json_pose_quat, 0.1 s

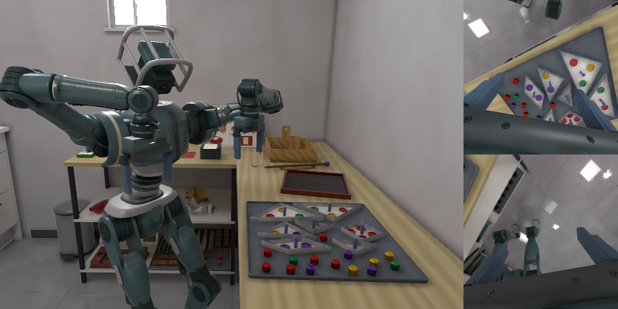R 382 -291 291, 0 0 -100, 0 -100 0, 110. L 404 99 299, 0 0 -100, 0 100 0, 110. Base. Camera 1052 -768 583, -62 74 -26, 77 64 1
{"right": {"position": [0.382, -0.291, 0.291], "rotation": [0.001, -1.000, 0.000, -0.001], "gripper": 0.110}, "left": {"position": [0.404, 0.099, 0.299], "rotation": [0.000, 0.001, -1.000, 0.000], "gripper": 0.110}, "base": [0.000, 0.000, 0.000]}

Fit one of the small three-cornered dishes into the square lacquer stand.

{"right": {"rotation": [0.000, -1.000, 0.000, 0.000]}, "left": {"position": [0.405, 0.099, 0.299]}, "base": [0.000, 0.022, -0.091]}
